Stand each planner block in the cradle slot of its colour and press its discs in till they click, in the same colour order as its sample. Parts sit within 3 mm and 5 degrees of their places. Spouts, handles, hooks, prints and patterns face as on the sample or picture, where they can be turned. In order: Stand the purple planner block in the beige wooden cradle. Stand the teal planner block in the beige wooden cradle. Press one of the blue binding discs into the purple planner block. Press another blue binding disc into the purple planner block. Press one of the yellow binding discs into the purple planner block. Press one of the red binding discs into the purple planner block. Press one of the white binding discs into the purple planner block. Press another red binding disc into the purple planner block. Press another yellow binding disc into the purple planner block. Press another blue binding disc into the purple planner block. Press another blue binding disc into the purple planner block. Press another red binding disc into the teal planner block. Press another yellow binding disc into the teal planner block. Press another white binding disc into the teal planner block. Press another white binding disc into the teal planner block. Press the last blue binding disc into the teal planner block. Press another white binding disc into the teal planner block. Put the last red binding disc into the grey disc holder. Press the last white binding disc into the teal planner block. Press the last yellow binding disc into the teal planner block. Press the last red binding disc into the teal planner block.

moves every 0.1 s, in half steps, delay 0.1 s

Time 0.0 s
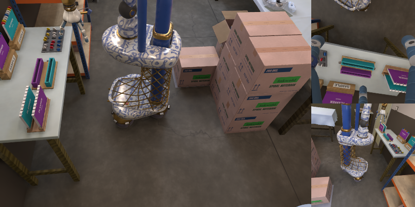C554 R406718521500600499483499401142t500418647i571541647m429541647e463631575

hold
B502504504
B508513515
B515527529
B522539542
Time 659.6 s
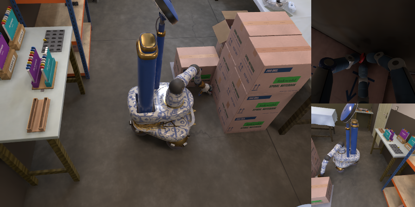C554 R668978643565574516477500597016t500484647i514508647m486508647e602861602

hold
hold
Rt500505500i496498500m504497500
hold
Rt500505500i496498500m505497500
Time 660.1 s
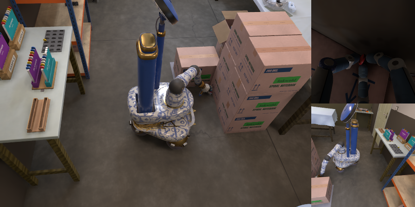C554 R669979643565574516477500597014t500485647i513508646m487508647e602862602

Rt500505500i496497500m505497500
Rt500500499i500499500m503499500
Rt500507496i490494494m510494494
Rt500515491i481489486m519489486
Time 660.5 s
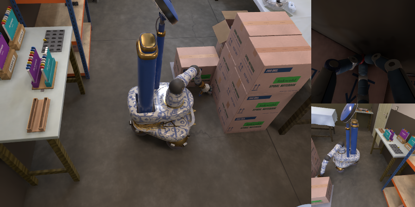C554 R669979643565574516477500597006t500489647i510506647m491506648e602862602

Rt500521487i475485480m524485480
Ri478486482m521486482
Rt500520488
Ri479485483
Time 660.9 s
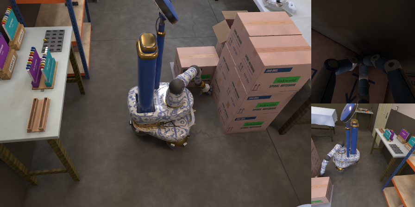C554 R669979643565574516477500597000t500491645i506505645m495504645e602862602

Rm520485483
hold
R497496501
R494492499
R490488497
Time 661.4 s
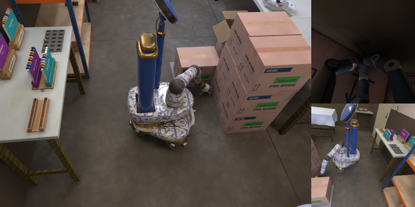C554 R669979643565574516477500597000t500491645i506505645m495504645e602861602

R489486496
R489484498
R489486498
R488486498i479484482m519484483
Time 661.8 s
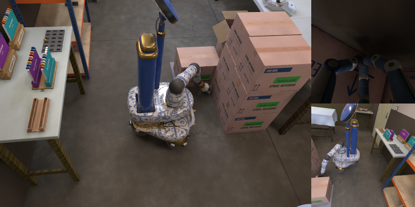C554 R666976642565574516477500597000t500491645i506505645m495504645e601857604

R486488497
R491488499
hold
Ri480483482
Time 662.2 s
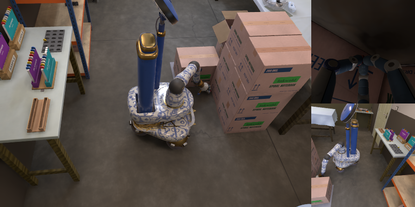C554 R664973642565574516477500597000t500491645i506505645m494504645e600853605

hold
hold
R490490497e491484508
R479478493i480483483m518483484
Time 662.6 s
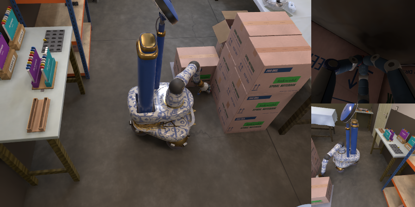C554 R664973642565574516477500597000t500491646i506505645m495504645e601853605

R470466492
R466460492
R462458490
R462458490
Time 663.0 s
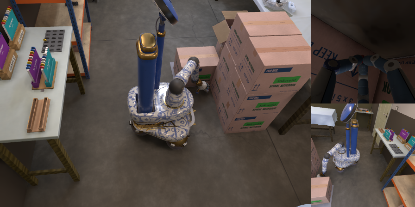C554 R658966640565574516477500597000t500490646i506505645m494504645e598845608

R461458492
R464460491
R468466491
R476472493
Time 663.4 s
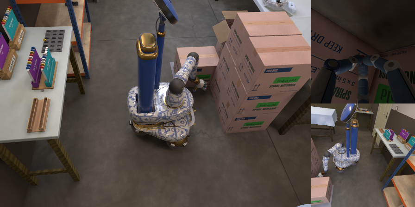C554 R650958638565574516477500597000t500490646i506504645m494504645e596834610

R486484497
hold
Ri481483483m517483484
hold
hold
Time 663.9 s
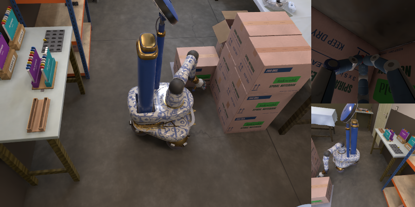C554 R647955637565574515477500597000t500490646i506504645m494504645e594830610

R500496500
R500488500e497488501
R500478500t501521487i482483483m516483485e496480502
R500472500e497470501
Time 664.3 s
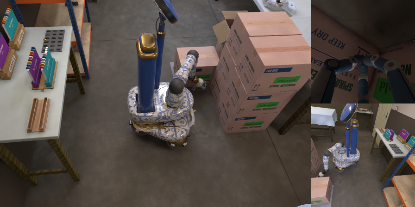C554 R647953637565574515477500597000t500490646i506504645m494504645e594829610

R500466500e500466500
R500458500e500458500
R500448500e500448500
R500442500e500444500
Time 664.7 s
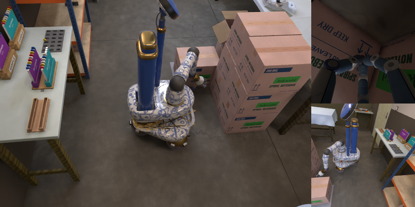C554 R647945637565574515477500597000t500490646i506504645m494504645e594821610

R500446500e500446500
R500450500e500452500
R500456500e500456500
R500456500t501521487i482482484m515483486e500456500
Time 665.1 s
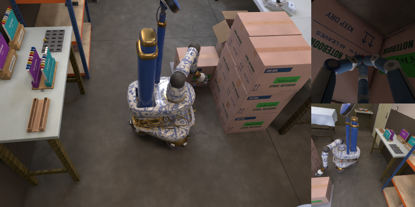C554 R647934637565574515477500597000t500490646i506504645m494504645e594810610

R500456500e500456500
R500454500e500454500
R500454500e500454500
R500452500e500452500
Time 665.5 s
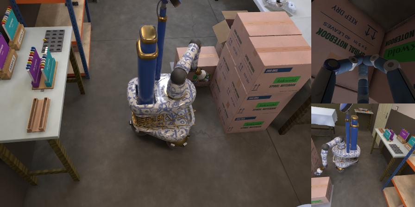C554 R647925637565574515477500597000t500490646i506504645m494503645e594801610

R500452500e500452500
R500452500e500452500
R500456500e500456500
R500456500e500456500
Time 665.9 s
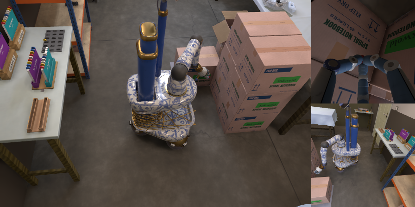C554 R647915637565574515477500597000t500490646i506504645m494503645e594791610

R500454500e500454500
R500450500e500452500
R500456500t501521486i483482484m514483487e500456500
R500458500e500458500
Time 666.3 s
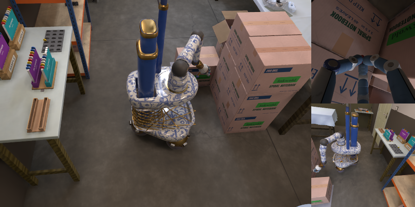C554 R647905637565574515477500597000t500490646i506504645m494503645e594781610

R500458500e500458500
R500456500e500456500
R500454500e500454500
R500454500e500454500
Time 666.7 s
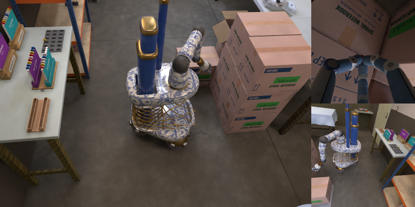C554 R647896637565574515477500597000t500490646i506504645m494503645e594772610

R500452500e500454500
R500456500e500456500
R500454500e500456500
R500456500e500458500
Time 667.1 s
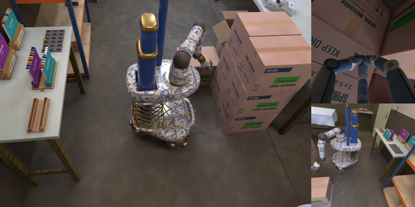C554 R647887637565574515477500597000t500490646i506504645m494503645e594763610

R500460500t501522486i484482484m513483487e500460500
R501468498e499468502
R501474498e499474502
R500484500
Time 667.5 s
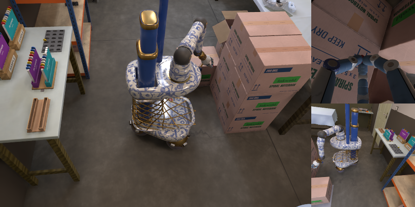C554 R647879637565574515477500597000t500490646i506504645m494503645e594754610

R500490500
R498496499
hold
Rt501522486i485482485m512483488
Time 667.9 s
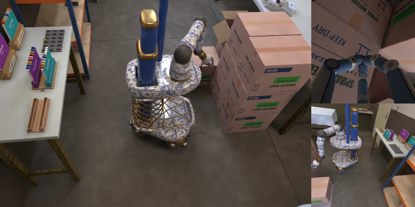C554 R647878637565574515477500597000t500490646i506504645m494503645e594752610

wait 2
R496496491
R491490479
R484484463
R479478449
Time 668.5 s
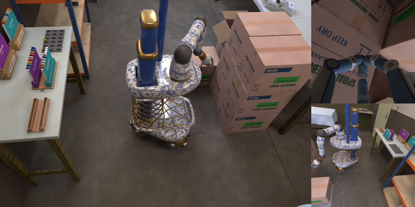C554 R646876634565574515477500597000t500490646i506504645m494503645e594751610

R472472436
R468470427
R468470424
R468470424e505468491
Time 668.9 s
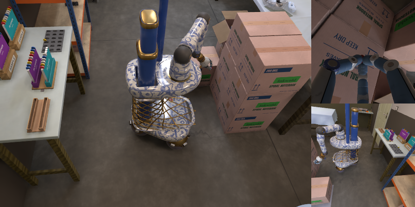C554 R640871621565574515477500597000t500490646i506504645m494503645e596744608

R470470420e508472491
R472472420500500500500e514478487
R480474419500502504500e523478481
R483476421498502511500e529470473
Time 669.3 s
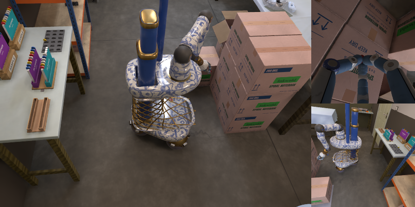C554 R634865604565575516476500597000t500490646i506504645m494503645e599738605

R489478422495504520500e543456458
R494480423494504531500e550444441
R500482424494506535500e561436422
R501484422493506537500i486482486m511483489e572440398
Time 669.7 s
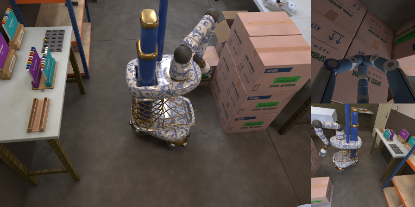C554 R631860588552585512479499598000t500490646i506504645m494503645e607729597

R505484420493506537500e579442375
R506484421493504537500e572448359
R507486419493504537500e556454362
R507486419493506537500e535460379
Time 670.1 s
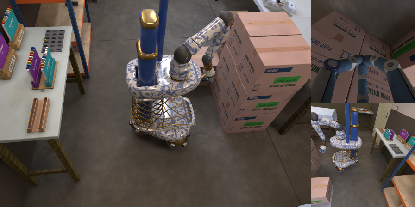C554 R631858571529596506483499599000t500490646i506503645m493503645e621718573

R508486426494504535500e518468404
R505488436494504531500e507478432
R506492450495504525500
R504494465497502517500
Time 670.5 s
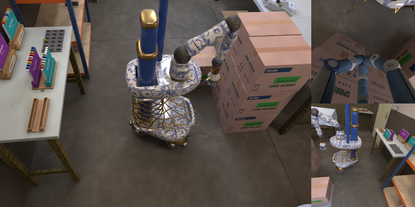C554 R631855557506600501487500599000t500490646i506503645m493503645e626711553

R502496480498500511500
hold
hold
Rt501523485
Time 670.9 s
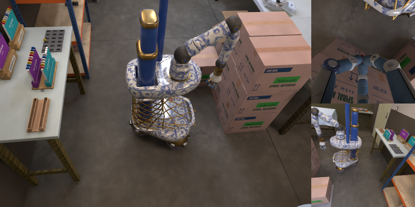C554 R631854553500600501487499599000t500490646i506503645m493503645e626710550

B500500499
B500500496
B500500492
B500500488
B500500484
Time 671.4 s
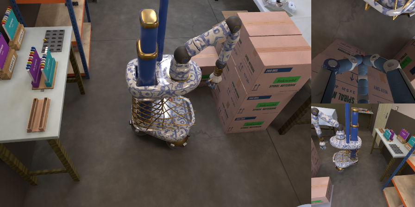C554 R631854552500600500488500599000t500490646i506503645m493503646e626710549

B500500480
B500500476
B500500472
B500500468
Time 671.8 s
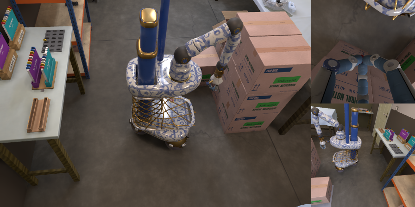C554 R632854548500600500494500600000t500490646i506503645m493503646e627710545

B500500465
B500500461
B500500458
B500500454
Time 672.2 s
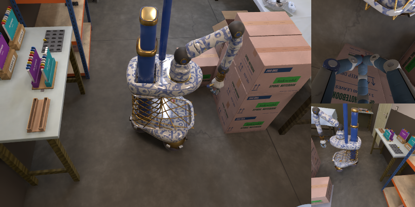C554 R633854539500600500504500600000t500490646i506503645m493503646e628710536

B500500451
B500500448
B500500445
B500500441
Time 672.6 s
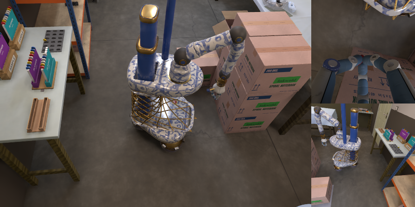C554 R634854526500600500518500598000t500490646i506503645m493503646e628710524

B500500438
B500500435
B500500433
B500500430
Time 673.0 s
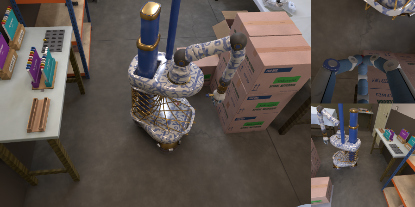C554 R631854510500600500535500594000t500490646i506503645m493503646e625710509

B500500428
B500500425
B500500424
B500500421
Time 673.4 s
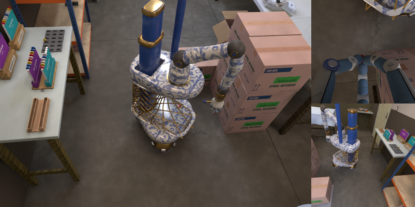C554 R625854493500600500553500585000t500490646i506503645m493503646e619710493

B500500419
B500500417
B500500415
B500500414
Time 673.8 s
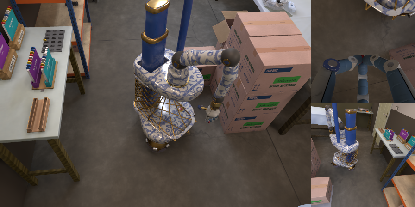C554 R613854475500600500572500570000t500490646i506503645m493503646e608710477

R500500500 B500500413
B500500412
B500500411
B500500410
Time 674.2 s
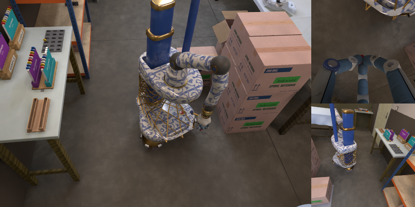C554 R597855459500600500587500550000t500490646i506503645m493503646e592710462

B500500408
B500500409
B500500408
B500500409
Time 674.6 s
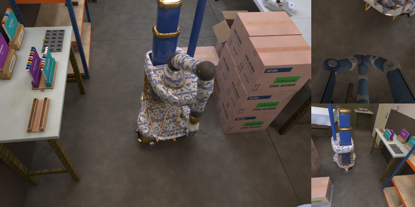C554 R576855448500600500597500525000t500490646i506503645m493503646e572710452

B500500408
B500500408
B500500409
B500500409
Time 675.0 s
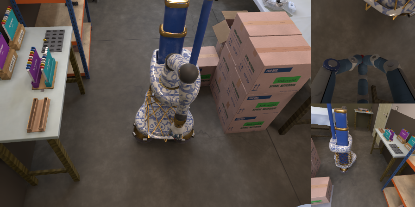C554 R553855442501600500600499499000t500490646i506503645m493503646e550710448

B500500409
B500500410
B500500411
B500500413
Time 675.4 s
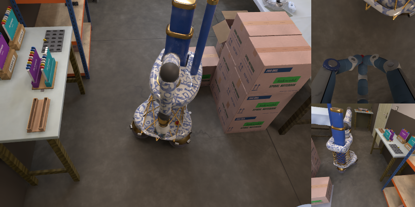C554 R529855443501600500596499472000t500490646i506503645m493503646e528710449

Rt501523485i487482487 B500500413
B500500415
B500500417
B500500419
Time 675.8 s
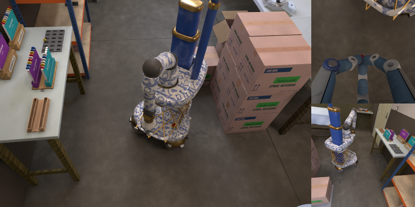C554 R507855450501600500586499449000t500490646i506503645m493503646e508710455

B500500420
B500500423
B500500425
B500500427
